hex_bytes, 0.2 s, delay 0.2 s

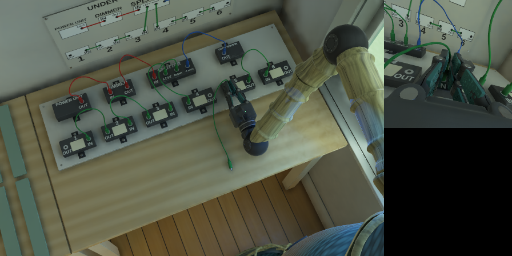R 142 1500 724, -36 -1 93, 93 0 36, 11. Camera 1571, 0 94 35, 100 0 0

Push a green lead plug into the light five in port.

8038078047FF80F804C9A
